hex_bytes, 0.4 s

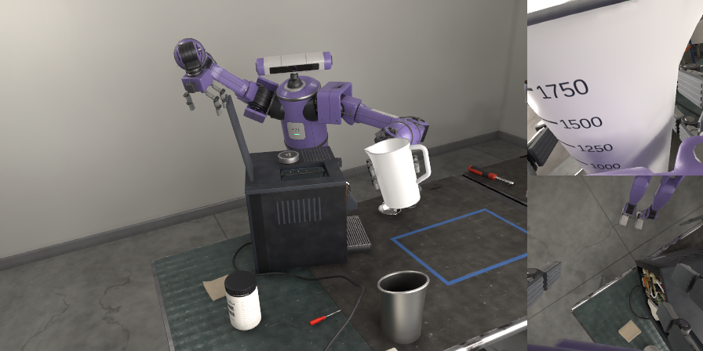R -271 458 1666, 11 96 24, 91 0 -41, 128. L 362 606 1232, -14 12 -98, -96 25 16, 118. Camera 987, -4 42 91, 100 10 0

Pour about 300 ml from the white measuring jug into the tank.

8017FE8008008008010019F89334CB99084CB38271
